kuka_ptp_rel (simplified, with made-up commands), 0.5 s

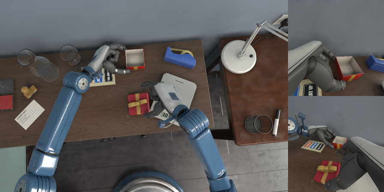R joints 18 17 -10 117 31 -81 42, 725 -132 84, 7 56 -82, 99 -12 0, 75, tips 21 1 177, 21 132 179, 9 62 105, -14 57 93, -30 55 84. L joints 56 14 -57 57 80 -36 27, 943 -82 26, -10 -75 -66, -99 14 0, 54, tips 21 -16 176, 22 -119 178, 9 -63 89, -15 -60 80, -31 -59 72. Torso joints 346. Camera 587 -93 1069, 16 -4 -99, -22 -98 0

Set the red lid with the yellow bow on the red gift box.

R: PTP_REL {A1 -1.13, A2 0.17, A3 0.11, A4 0.33, A5 -0.06, A6 0.75, A7 -0.24}
R: GRIP(77.6)
L: GRIP(38.8)
